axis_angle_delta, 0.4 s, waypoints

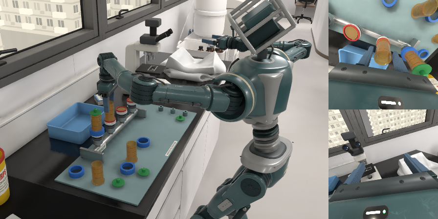R 492 -427 1195, 100 1 -1, 1 -100 1, 110. L 543 341 1036, 0 -1 -100, -39 92 -1, 54. Base. Camera -373 1225 1662, 51 -73 -45, -81 -59 3

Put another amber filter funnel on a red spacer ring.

right position: 0.0 0.0 0.0
left position: -0.2 0.1 3.6
